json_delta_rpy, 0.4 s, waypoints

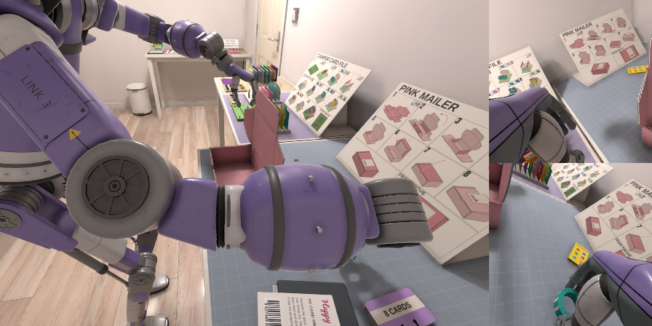R 563 -390 827, 0 -1 -100, 71 71 0, 38, tips 15 21 124, 21 74 126, 4 74 125, -13 69 122. L 501 162 935, 3 -26 -96, -97 23 -9, 32, tips 15 -23 125, 21 -70 125, 4 -70 125, -13 -71 122. Base. Camera 283 -606 1214, 23 79 -56, 97 -26 3

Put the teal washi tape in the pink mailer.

{"right": {"position": {"x": -57.4, "y": 37.6, "z": 37.5}, "rotation": {"roll": -1.8, "pitch": 6.5, "yaw": -5.1}, "grip": 0.24, "thumb": {"thumb_x": 0.3, "thumb_y": 11.6, "thumb_z": -2.1}, "index": {"index_x": -0.2, "index_y": -7.4, "index_z": -1.1}, "middle": {"middle_x": 0.1, "middle_y": -5.0, "middle_z": -1.1}, "ring": {"ring_x": 0.0, "ring_y": -0.1, "ring_z": 0.0}}, "left": {"position": {"x": -0.2, "y": 0.3, "z": -0.2}, "grip": 0.33, "thumb": {"thumb_x": 0.1, "thumb_y": -0.1, "thumb_z": 0.0}, "index": {"index_x": 0.0, "index_y": 0.2, "index_z": 0.0}, "middle": {"middle_x": 0.5, "middle_y": -0.1, "middle_z": 0.7}, "ring": {"ring_x": 0.0, "ring_y": 0.1, "ring_z": 0.0}}, "base": {"forward": -0.1, "left": 0.2, "turn_left": 0.0}}
